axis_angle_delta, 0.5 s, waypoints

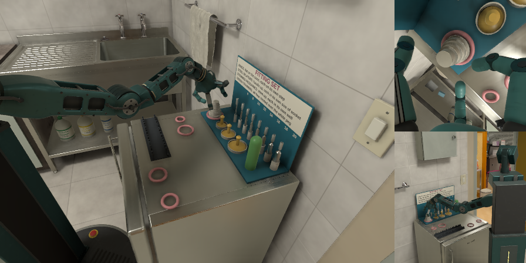R 452 590 86, 20 21 -96, -65 -70 -29, 77, tips 0 -85 153, 24 14 136, -25 14 137. Base. Camera 600 -256 588, -19 77 -61, 97 25 2

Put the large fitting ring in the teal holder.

position: -5.1 -6.6 1.2; rotation: -0.34 0.32 -0.88 5.5; gripper: 7.7; thumb: 0.0 0.0 0.0; index: 0.0 0.0 0.0; middle: 0.0 0.0 0.0
base: 0.0 0.0 0.0
